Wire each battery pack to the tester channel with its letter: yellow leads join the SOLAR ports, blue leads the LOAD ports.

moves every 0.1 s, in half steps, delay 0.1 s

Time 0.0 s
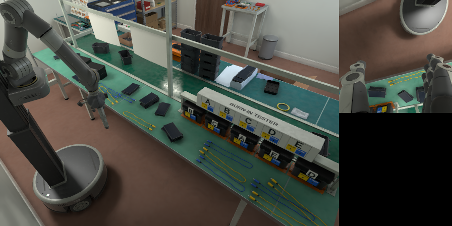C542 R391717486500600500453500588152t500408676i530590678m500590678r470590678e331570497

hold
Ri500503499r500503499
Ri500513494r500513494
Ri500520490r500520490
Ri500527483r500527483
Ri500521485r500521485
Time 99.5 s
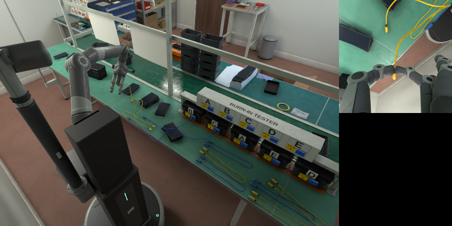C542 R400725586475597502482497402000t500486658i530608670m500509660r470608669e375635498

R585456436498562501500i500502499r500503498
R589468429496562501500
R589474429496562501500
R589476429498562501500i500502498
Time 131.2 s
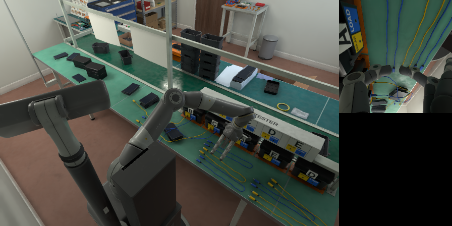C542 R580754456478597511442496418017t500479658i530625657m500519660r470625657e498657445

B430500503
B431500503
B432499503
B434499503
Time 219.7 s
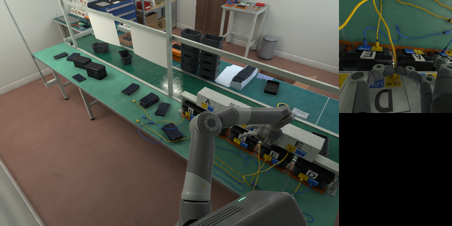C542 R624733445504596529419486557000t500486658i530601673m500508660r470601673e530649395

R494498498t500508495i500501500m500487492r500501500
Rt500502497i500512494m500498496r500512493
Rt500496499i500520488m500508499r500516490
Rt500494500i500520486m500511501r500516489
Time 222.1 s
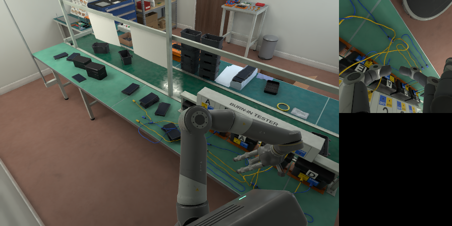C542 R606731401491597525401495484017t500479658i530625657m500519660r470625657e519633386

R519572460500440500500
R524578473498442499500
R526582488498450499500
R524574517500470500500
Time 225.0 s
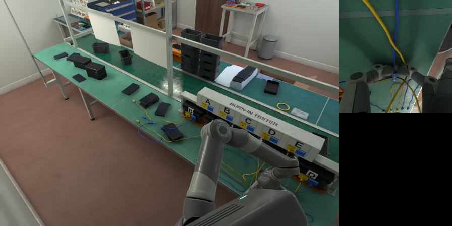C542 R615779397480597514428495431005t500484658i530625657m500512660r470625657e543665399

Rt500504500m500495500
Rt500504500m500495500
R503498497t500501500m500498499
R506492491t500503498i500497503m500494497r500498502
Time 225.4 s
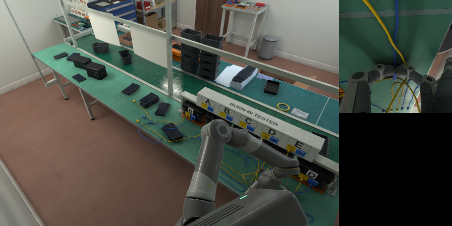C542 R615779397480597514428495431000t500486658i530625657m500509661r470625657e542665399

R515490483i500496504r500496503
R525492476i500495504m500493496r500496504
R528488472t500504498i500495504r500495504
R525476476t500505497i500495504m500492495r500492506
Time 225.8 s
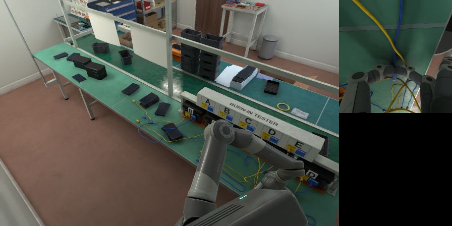C542 R619777393480597514428495431000t500486658i530618663m500508661r470621660e546665398

R517458484502500499500i500495503r500492506
R506444493i500496503r500492506
R501448498i500497502m500492496r500492505
R499466502r500492505
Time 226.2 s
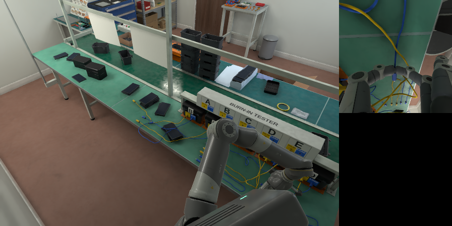C542 R622767390481597515428496431000t500487658i530609670m500508660r470611668e548659395

R500484500500500500500r500492505
Ri500501499r500492505
hold
hold
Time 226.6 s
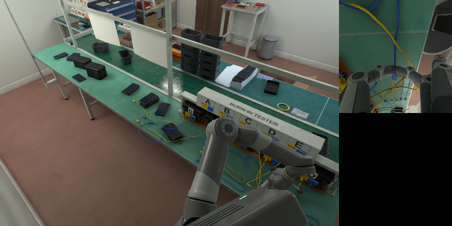C542 R622764390481597515428496431000t500486658i530605672m500508660r470601674e546656394

hold
R501496498500502500500
R502480492500508500500
R506460485502514501500e496478491
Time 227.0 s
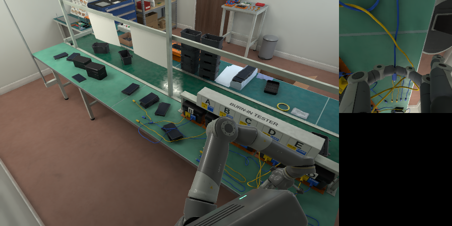C542 R622763390481597515427496432000t500486658i530603673m500508661r470599675e546656394

R511434476502524501500
R513412473501534502500
R511398474503542503500m500491495
R507396483503548503500t500506496m500490494
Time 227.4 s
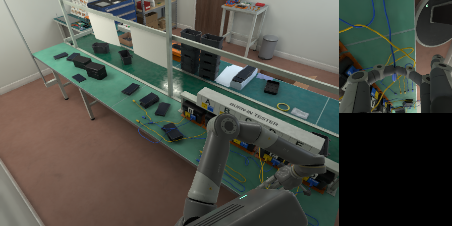C542 R625747385484597520414496449000t500486658i530603673m500508661r470599675e545647390

R493406504503554503500t500507496m500489493e458442472
R479420523503558503500t500508495m500487492e439454482
R473430538503560505500t500509495m500486491
R472438544501560504500t500510494m500484490
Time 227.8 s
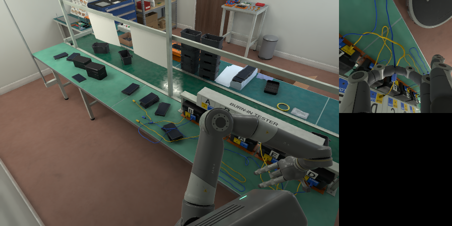C542 R622727387493596528401496490000t500487658i530603673m500508660r470599675e536634384

R474450551499560504500
R479466563498558506500
R495502579496548509500
R512540594491538512500
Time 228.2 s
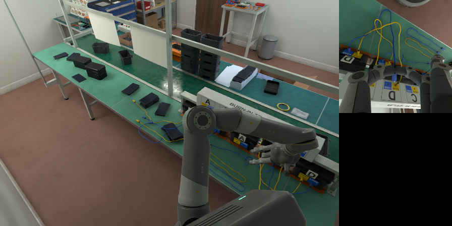C542 R618717400502596529406492534000t500487658i530603673m500508660r470599675e521629382

R521558599490530514500e531558546
R523558591493524513500
R529548576496516509500
R532536558499508504500
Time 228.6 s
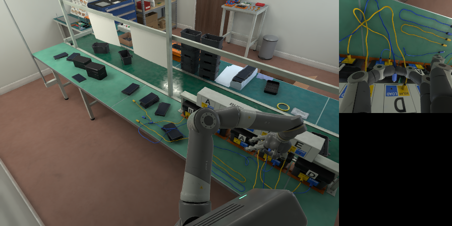C542 R622729421498598521417487555000t500487658i530603673m500508660r470599675e526640391

R526522536
R516510519
R509502506t500508495m500486492
Rt500506497i500504497m500491495r500499500
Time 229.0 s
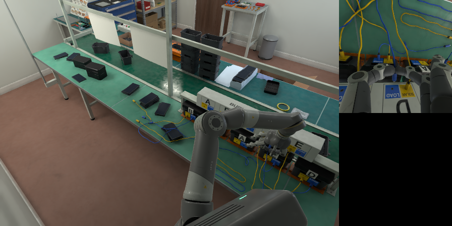C542 R627734428498598521419486556000t500487658i530603673m500508660r470599675e533647393

Rt500505497m500492495
R498500499i500505497
Rr500498501
Rr500497501
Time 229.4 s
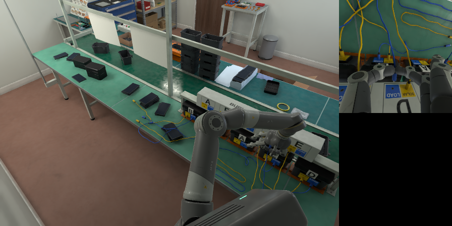C542 R627734428498598521418486556000t500487658i530603673m500508661r470598675e534647393

hold
hold
R510494509498500501500
R520490518495500503500
R523492521495500505500
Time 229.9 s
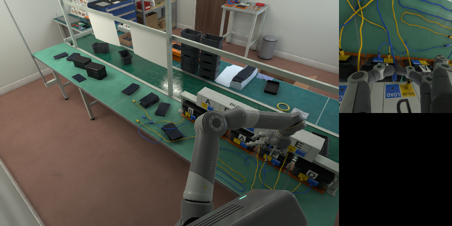C542 R628733429498598521418486556000t500487658i530607671m500508661r470595676e535647393

R518494517
R513498514
R507506514500498500500
R509510515
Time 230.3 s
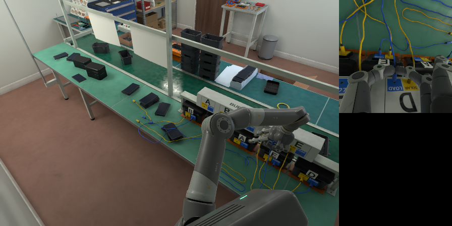C542 R632732433496598518419486557000t500487658i530607671m500508661r470595676e541649393

R509510515t500504498i500501499m500494497r500501499
R506504510i500503498r500505498
R504498509i500505496r500508496
R501494511i500507495r500509496
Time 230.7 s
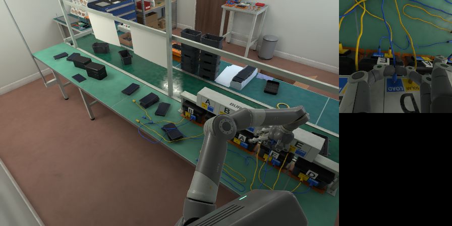C542 R633734435495598517418486556000t500487658i530606671m500508661r470596675e544652393

R499492512i500506495m500493496r500507496
R502492515t500505497m500492495
R508494517t500506496m500491495
R509494519
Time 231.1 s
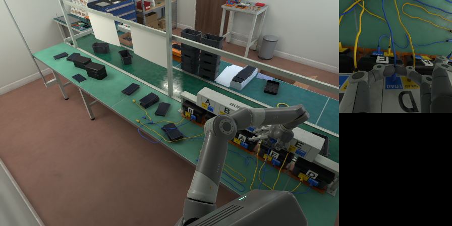C542 R633733437495598517418486556000t500486659i530609670m500508661r470606671e544652393

R509494519t500507496m500490494
Rm500489493
R508496517t500508495i500505496m500488493r500499501
Ri500505497r500497501
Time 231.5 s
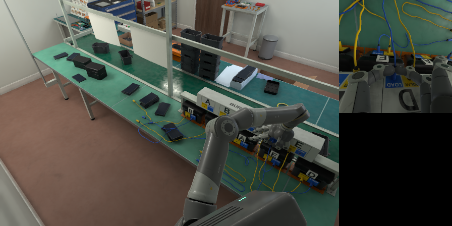C542 R634733437495598517419486556000t500486659i530608670m500508661r470606670e546653393

Rt500509494i500504497m500487492r500496502
hold
Rt500510494i500499500m500485491r500497502
Ri500495503r500496502
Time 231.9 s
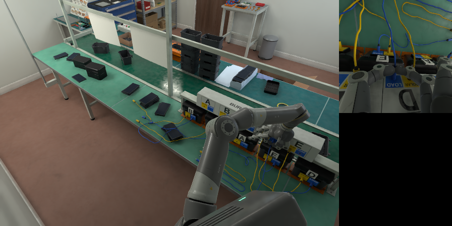C542 R634733437495598517419486557000t500486659i530611668m500508661r470603672e546653393

R502498509t500511493i500493504m500484490r500495502
R496498501502500499500i500493504
R494498498t500507495i500501499m500490493r500505498
Rt500499497i500513491m500501497r500515492
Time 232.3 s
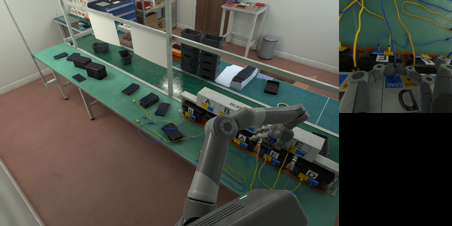C542 R634733437495598518419486557000t500486659i530604672m500508661r470598674e544652393

Rt500494499i500516489m500510499r500521487
Rt500493499i500515489m500511500r500516489
Ri500510492r500513490
Rt500497500
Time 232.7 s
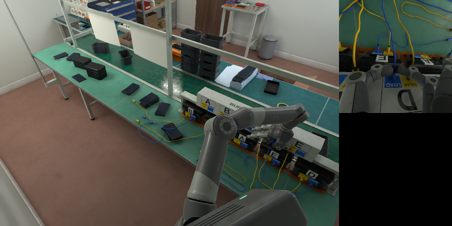C542 R633733437495598518419486556013t500481658i530621660m500517660r470619662e544651393

Ri500502498m500501500
hold
Rr500501499
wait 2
R488496484
R473488470
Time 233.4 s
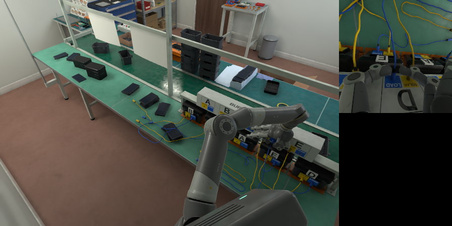C542 R633733437495598518419486556017t500479658i530625657m500519660r470625657e544651393

R454468461500496500500
R442454462501490498500e436456491
R424454498501468496500
R408460542501446496500
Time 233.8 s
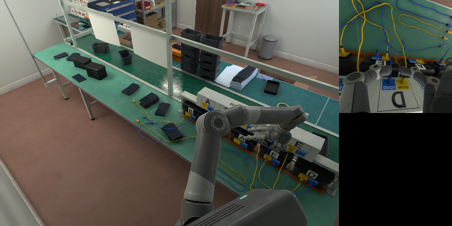C542 R624727429496598518416486553017t500479658i530625657m500519660r470625657e533644392

R404474566501436496500
R404486572502434494500
R406498574503434495500
R408508575505434497500
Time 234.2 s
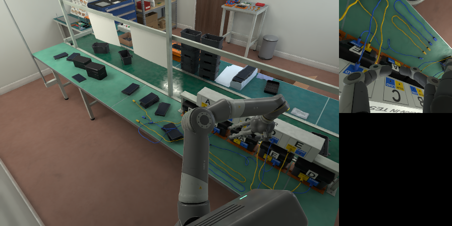C542 R603721441492598517401490510017t500479658i530625657m500519660r470625657e519639390

R413528572505436497500e467520514
R414550568507438498500e470532521
R419570563506444500500e475540524
R431582556506450500500
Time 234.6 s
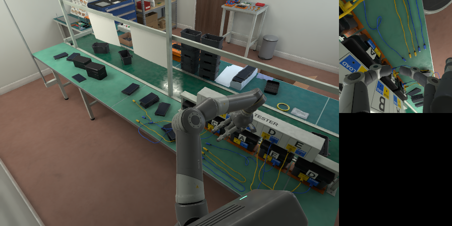C542 R583727458486598515408493460017t500479658i530625657m500519660r470625657e511643393

R439592550506456502500
R443596545506460502500
R450590539506464502500
R460574533504472499500
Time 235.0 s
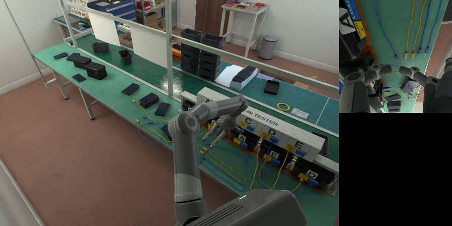C542 R568747469481597512428495430017t500479658i530625657m500519660r470625657e508654399

R473548522504482499500
R485526510502490501500
R493510502
hold
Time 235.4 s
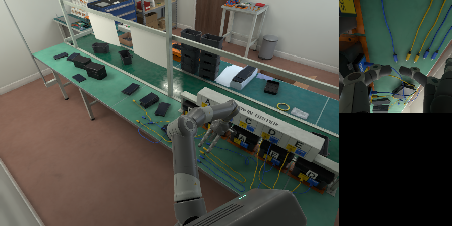C542 R562759474479597511441496420017t500479658i530625657m500519660r470625657e508662402

hold
hold
hold
R500520500499502502500
R500542500497504503500
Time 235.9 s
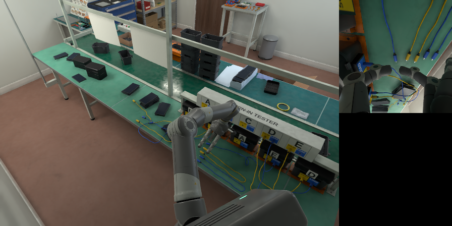C542 R561759474479597511441496420017t500479658i530625657m500519660r470625657e508662402

R502562501495506505500
R500572500495508505500
R501562498495508503500
R501542498497504503500
